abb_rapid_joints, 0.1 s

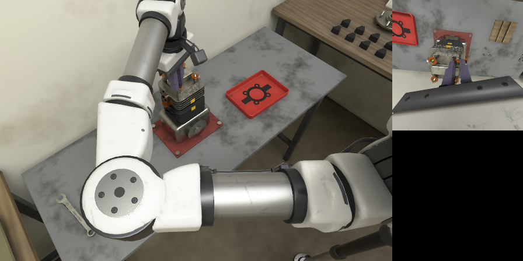R joints -61 93 81 110 84 97 111, 706 46 975, 1 0 -100, -33 95 0, 12. Torso joints 645. Base. Camera 305 287 1458, 45 -32 -84, -63 -77 -4
MoveAbsJ [-60.6,92.7,81.1,109.6,84.5,97.1,111.4], vmax, fine, tool0;
g_MoveTo 12.1;
Set_torso [645.1];
Set_base [0.0,0.0,0.0];

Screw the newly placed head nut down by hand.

MoveAbsJ [-60.6,92.8,81.1,109.6,84.5,97.1,111.4], vmax, fine, tool0;
g_MoveTo 27.1;
Set_base [-0.1,0.2,0.0];
